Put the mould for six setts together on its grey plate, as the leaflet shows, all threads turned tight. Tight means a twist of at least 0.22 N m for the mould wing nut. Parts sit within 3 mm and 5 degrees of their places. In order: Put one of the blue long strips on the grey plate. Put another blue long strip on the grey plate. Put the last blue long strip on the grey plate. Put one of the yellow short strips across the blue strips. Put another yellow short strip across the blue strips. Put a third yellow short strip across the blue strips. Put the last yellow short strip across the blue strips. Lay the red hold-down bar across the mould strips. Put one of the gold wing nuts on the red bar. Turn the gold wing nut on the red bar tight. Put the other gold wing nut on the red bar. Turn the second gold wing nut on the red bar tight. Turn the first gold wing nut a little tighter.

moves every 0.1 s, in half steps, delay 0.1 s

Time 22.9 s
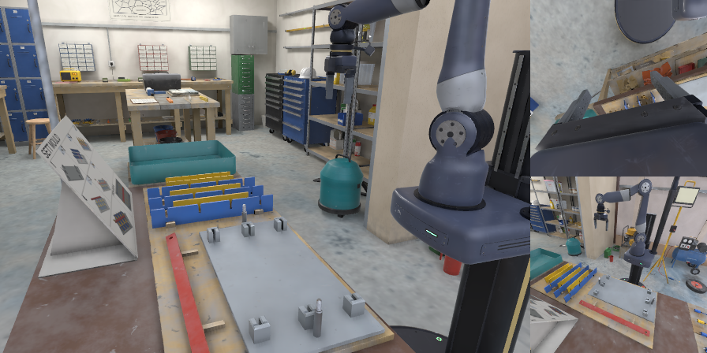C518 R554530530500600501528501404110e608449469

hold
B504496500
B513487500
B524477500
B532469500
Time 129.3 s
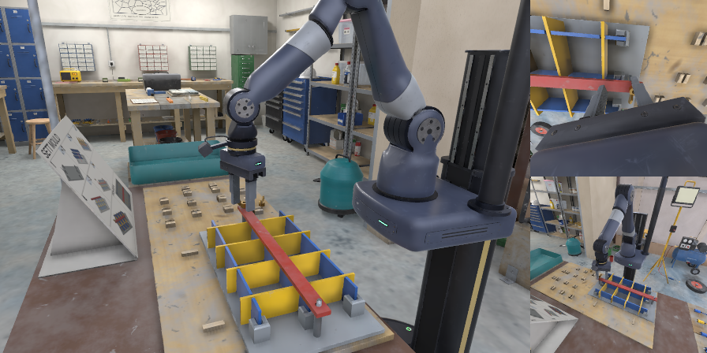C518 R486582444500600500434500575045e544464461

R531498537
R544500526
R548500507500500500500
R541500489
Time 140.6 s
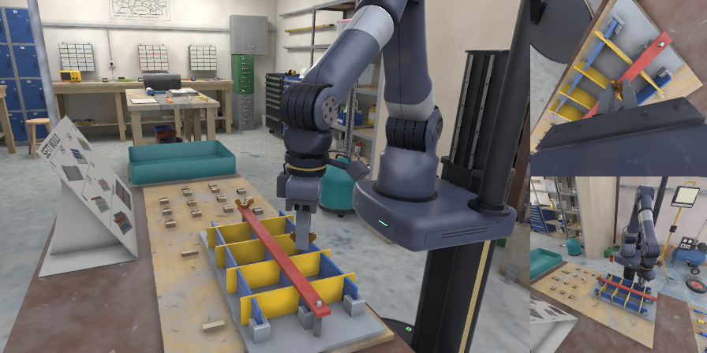C518 R516574385500600501482501402016e559464435

R515500428498464501500
R514510430499466498500
R513518437499470498500
R508530460500480500500
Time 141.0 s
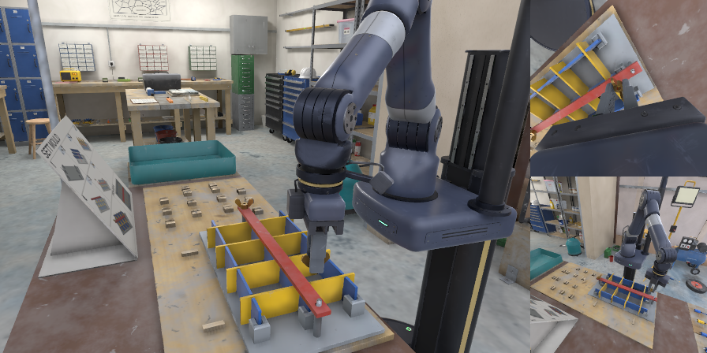C518 R519575368500600500509500400016e559469426

R504534483498490501500
R500524496
hold
hold
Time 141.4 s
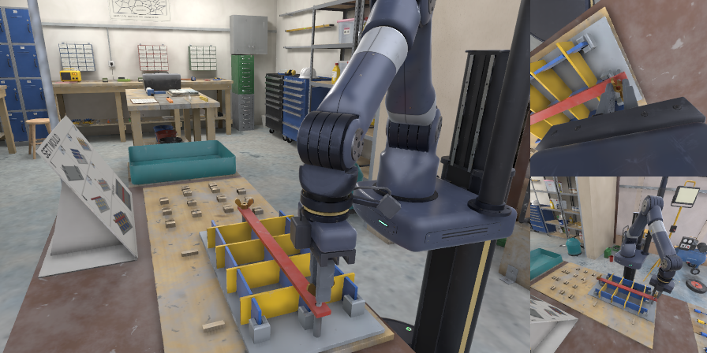C518 R520582362500600500519500402016e558474420

hold
hold
R501502502
R501506502
R501508502
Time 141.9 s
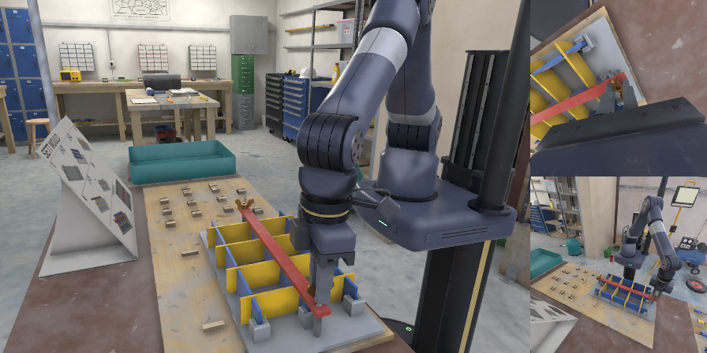C518 R520582362500600500519500402016e558474420

R501508504
R501508504
R501506502
hold
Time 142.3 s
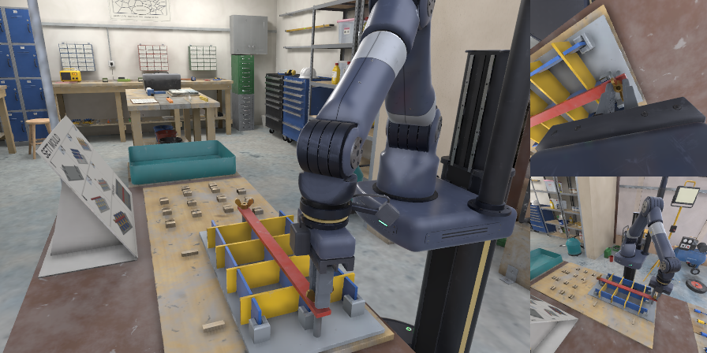C518 R520584362500600500519500402016e557475420

hold
R501502502500546500500
R501502502500592500500
R501502502500610500500
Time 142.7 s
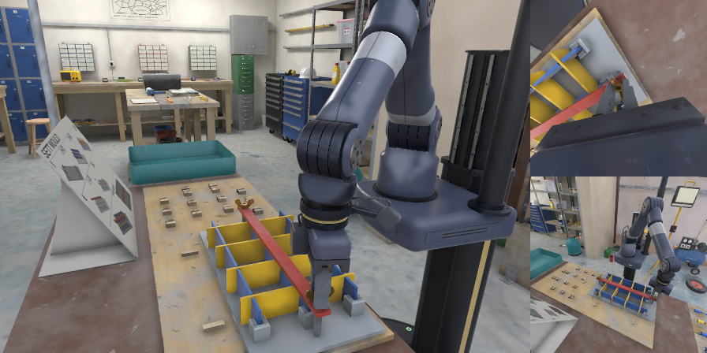C518 R520584362500600500496500400017e557475420

R501502502500612500500
R501502502500610500500
R501502502500610500500
R501502502500612500500
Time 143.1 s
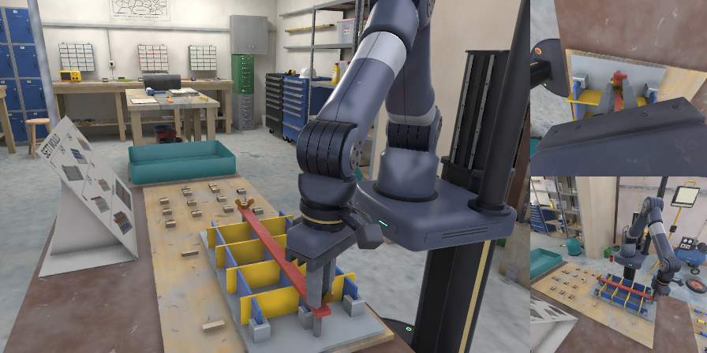C518 R520584363500600500424500435016e557475420

R500502500500612500500
R500502500500612500500
R500502500501606502529
R500502500501568502500
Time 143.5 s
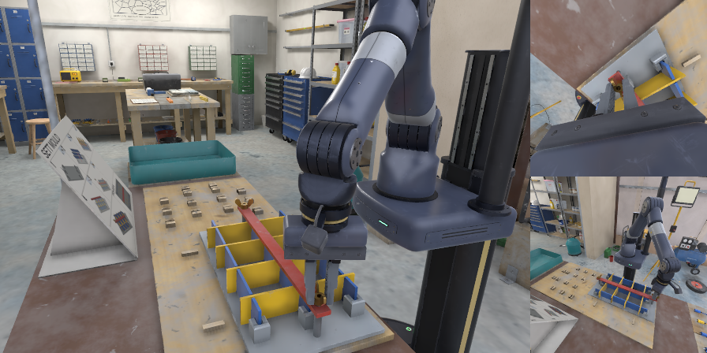C518 R520584363500600500401500511017e557475419

R501500502500524500500
hold
hold
hold
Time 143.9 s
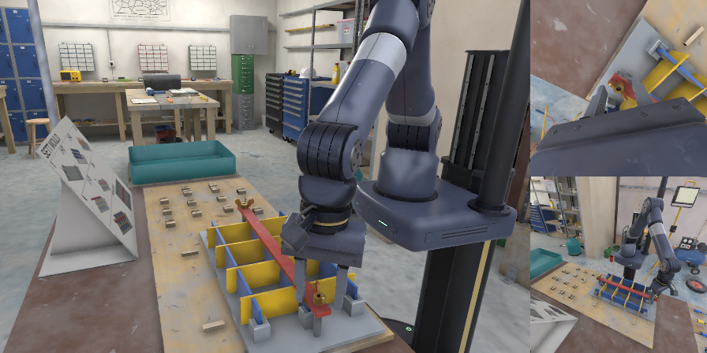C518 R520585362500600501405500530045e557476419

R501496502
R506484500498500501500
R513474501498498501500
R522480519498492501500
R528494534500484500500
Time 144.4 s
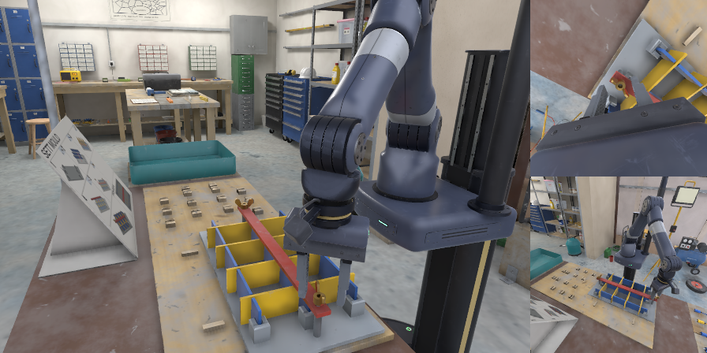C518 R522582362500600500405500530045e558474420

R535498530500480500500
R537498514500478500500
R535498497500478500500
R530500482499480498500
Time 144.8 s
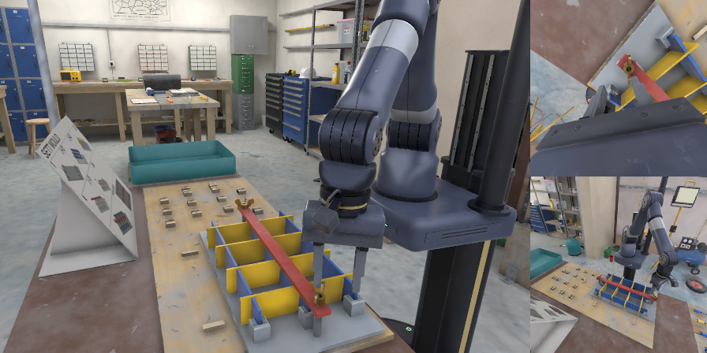C518 R528581367499600499401499516046e562469424

R518500468499480498500
R505500462500480500500
R490498463500478500500
R478498470500478500500
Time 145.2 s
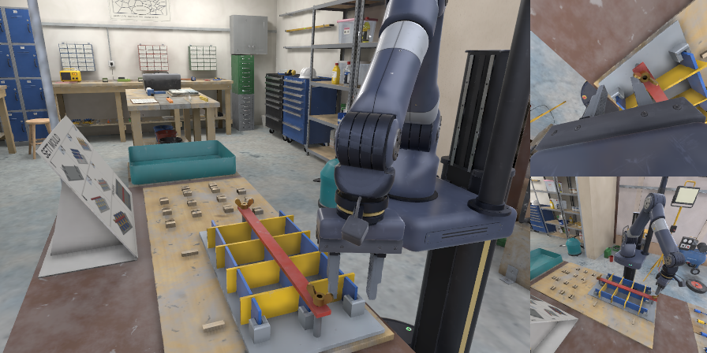C518 R532581361500600500400500501045e564471420

R466498489500480500500
R462500506500480500500
R464500524498478501500
R470500539498478501500
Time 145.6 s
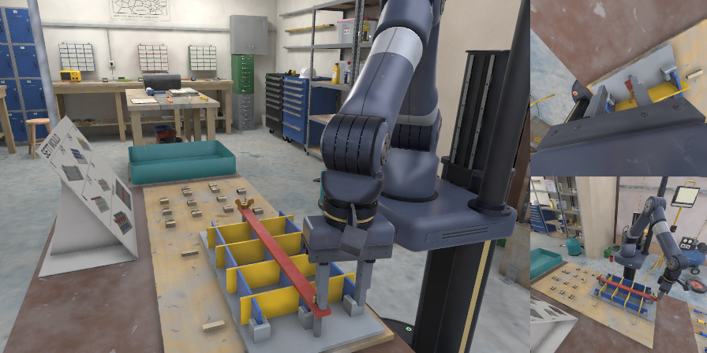C518 R526581358500600500401500485045e560475418

R482498549500480500500
R495498553500480500500
R512498549500480500500
R525498538500480500500
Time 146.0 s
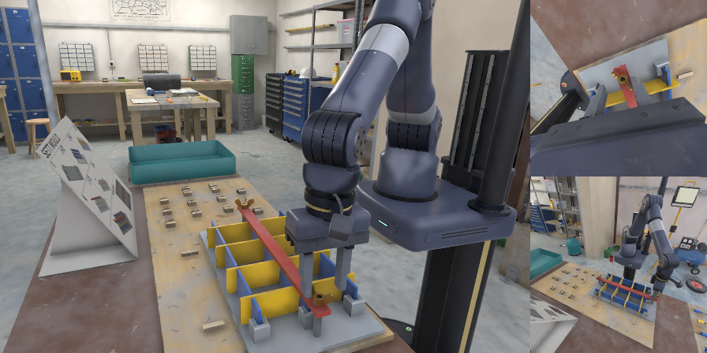C518 R522582367500600499405500469046e559471423

R533498519503480501500
R537500503502480499500
R534500483500480500500
R527498470500478500500
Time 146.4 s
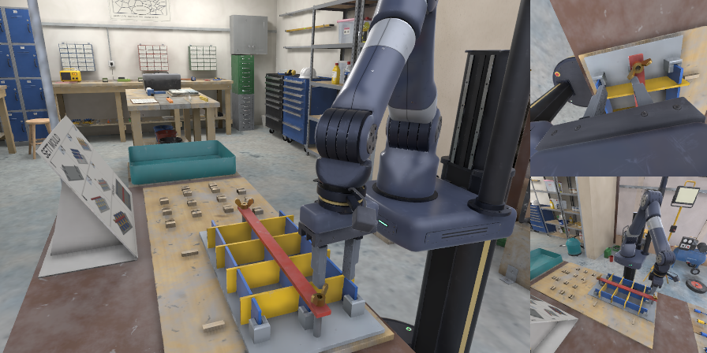C518 R529582370500600500411500454046e563468425

R516498464500478500500
R500498461499478498500
R480500471499480498500
R468500482498480501500
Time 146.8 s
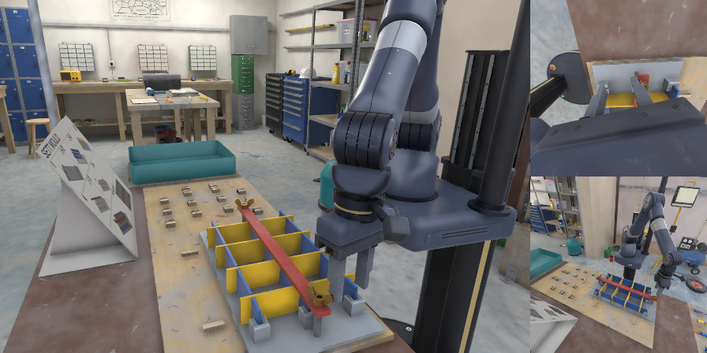C518 R531582364500600500419500442045e563471422

R460500500498480501500
R454498515498478501500
R458498531500478500500
R466498541500480500500
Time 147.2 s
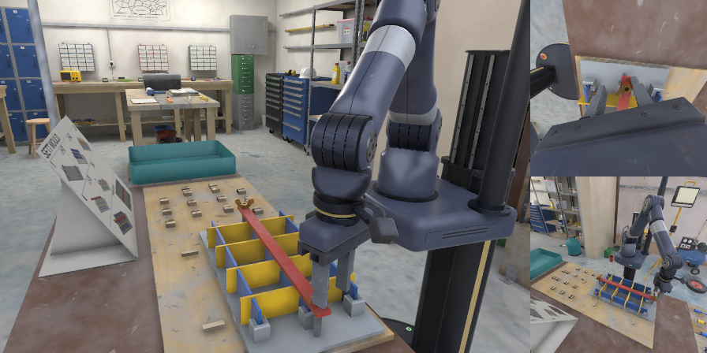C518 R522582363500600500431500428045e558473422

R482500548500480500500
R500498545500480500500
R517498534501480502500
R531498525501480502500
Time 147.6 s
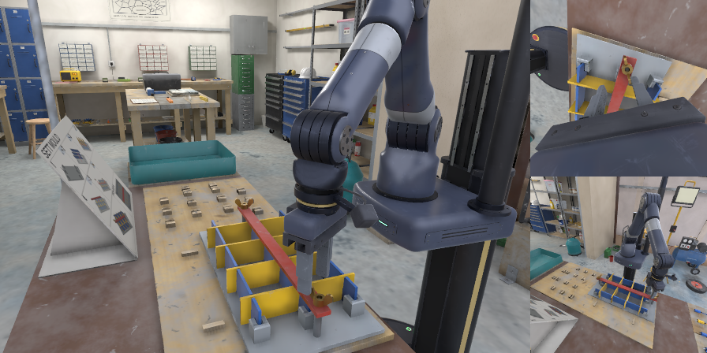C518 R520582372500600500443500418046e558469426

R541498506500480500500
R542500493500478500500
R535500478500478500500
R523498470499478498500
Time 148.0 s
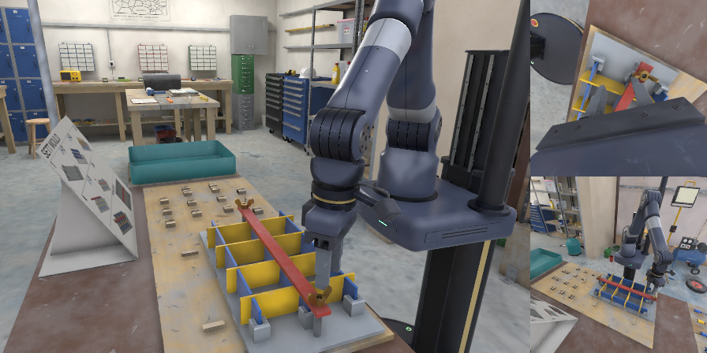C518 R527582372499600500456499410045e562468426

R502498467499480498500
R485498467500480500500
R469500475500478500500
R456500487500478500500
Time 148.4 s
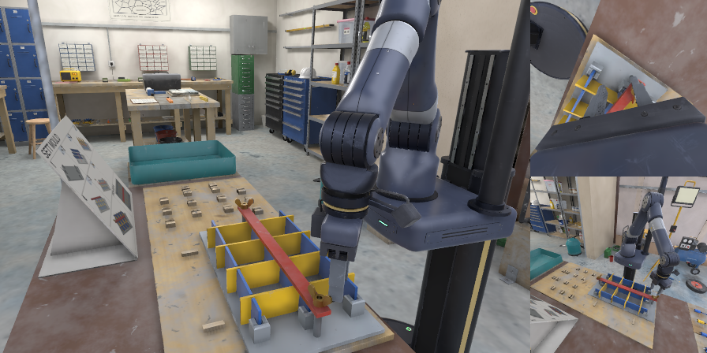C518 R528582366500600500469500405045e561471423

R450500504500480500500
R449498517498480501500
R459498528498480501500
R475498535500480500500
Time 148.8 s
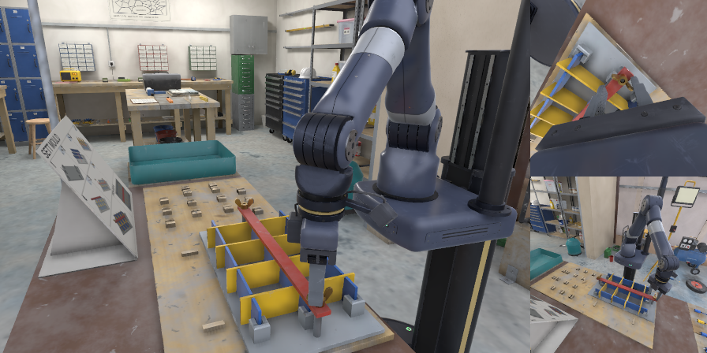C518 R518582366500600500484500401046e556474422

R496498540500480500500
R512500538501480502500
R530500529501480502500
R541498517500478500500
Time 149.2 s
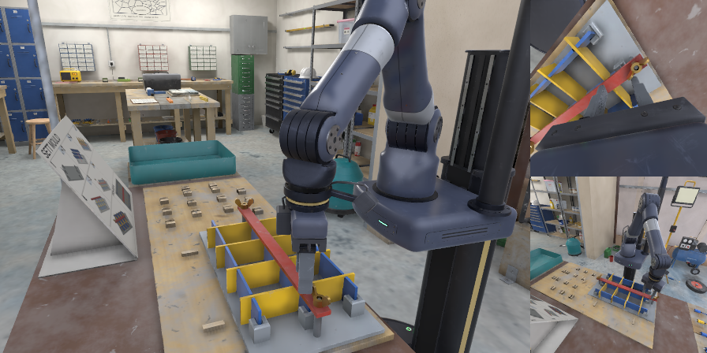C518 R516582373499600500502500400046e557470427

R541498501500478500500
R538498488502478499500
R524500474502480499500
R509500467500480500500
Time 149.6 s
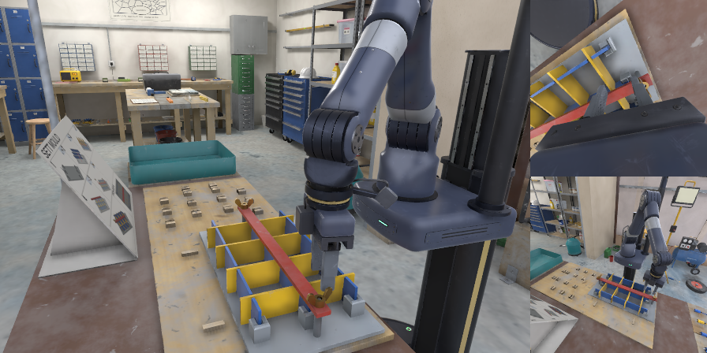C518 R524582373499600500516500401045e560469426

R490500463499478498500
R472498466499478498500
R458498475498480501500
R454498486498482501500
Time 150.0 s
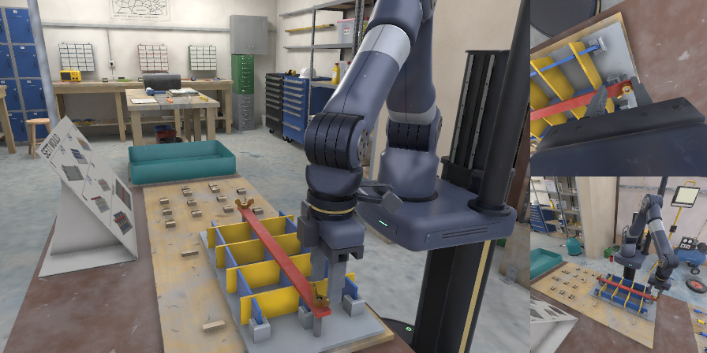C518 R521582365500600501533501406045e557474421

R466498494498488501500
hold
hold
hold
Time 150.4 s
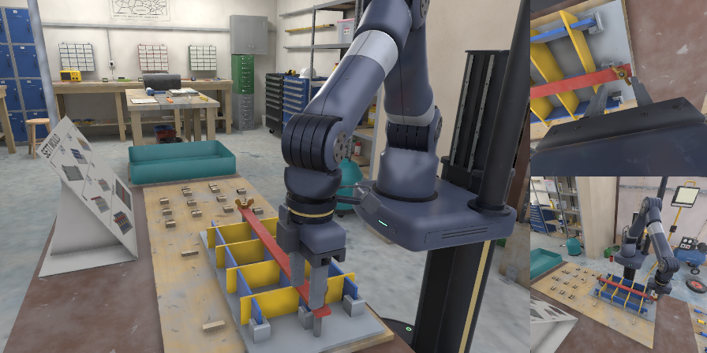C518 R515582363500600500540500408046e555475421

R513502501500502500500
R525506499500506500500
R525512497500506500500
R519514499500504500500
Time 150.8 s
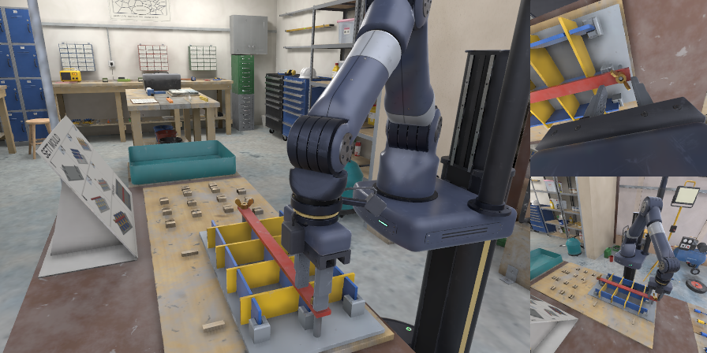C518 R518583363500600500538500407045e556475420

R511510500
hold
hold
R501498504500500500460
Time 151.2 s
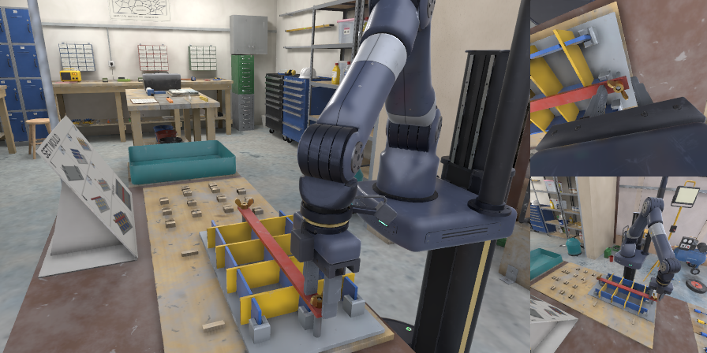C518 R520585362500600500536500407045e557476419

R501498502500500500460
R501498502500500500460
R501498502500500500466
hold
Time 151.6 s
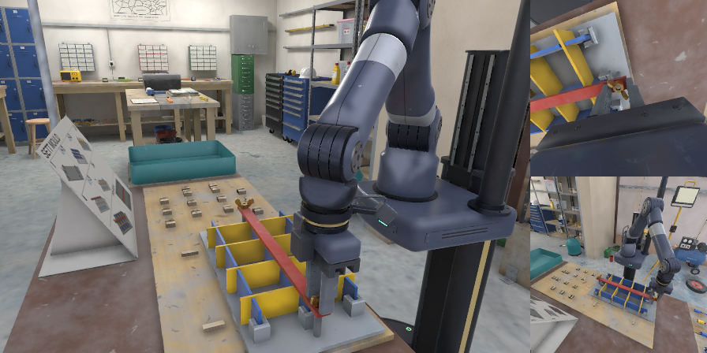C518 R520585362500600500536500407025e557476419

hold
R501498502500506500500
R501498502500540500500
R501498502500576500500
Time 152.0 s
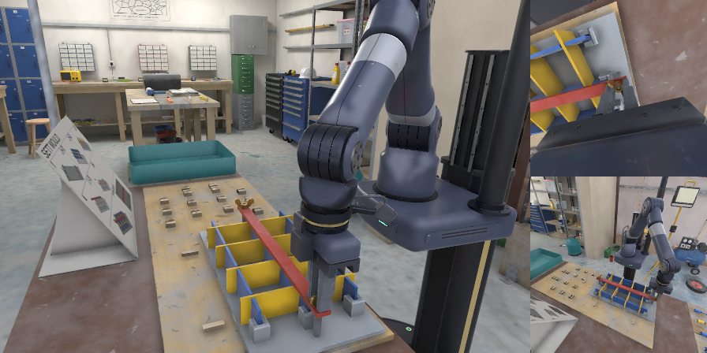C518 R520585362500600500535500406017e557476419

R501498502500592500500
R501498502500594500500
R501498502500582500500
R501498502500568500500
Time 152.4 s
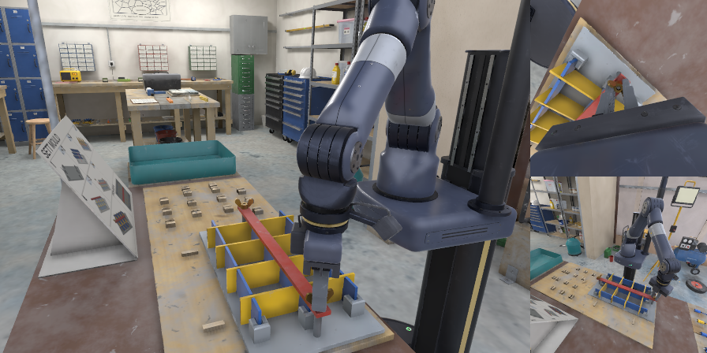C518 R520585362500600500466500406017e557476419

R501498502501542502500
hold
hold
hold
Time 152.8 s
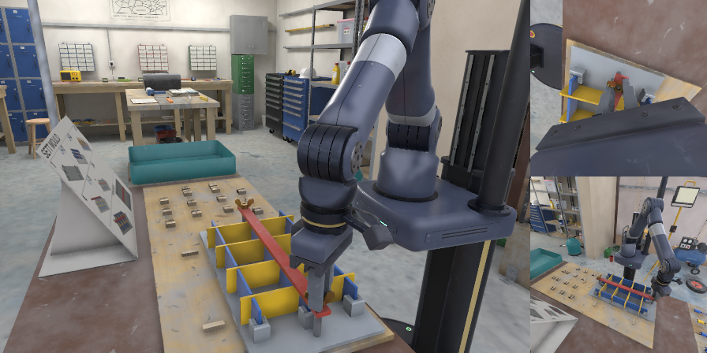C518 R520585362500600500445500417017e557476419

R501498502498502501513
hold
R501498502500502500500
hold
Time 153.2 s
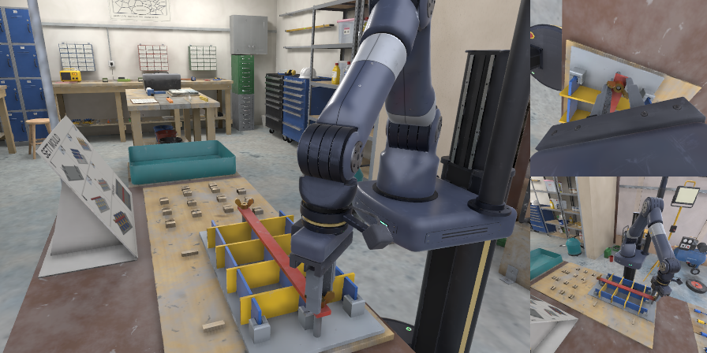C518 R520585362500600500444500417030e557475419

R501488502
R501466504
R494454519
R484454547500498500500
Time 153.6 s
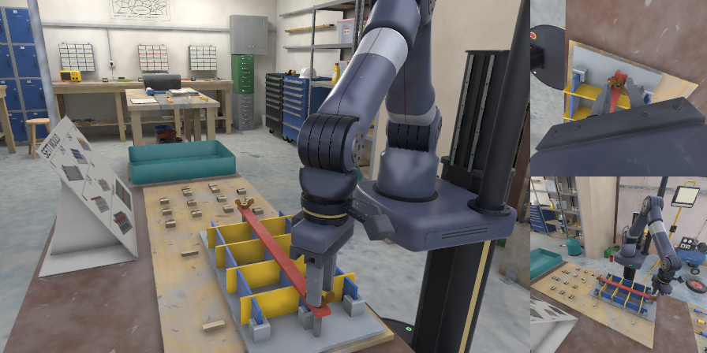C518 R520580364500600500444500417030e558473422

R473468575500496500500
R465484593500496500500
R461496600500494500500
R462498602500494500500
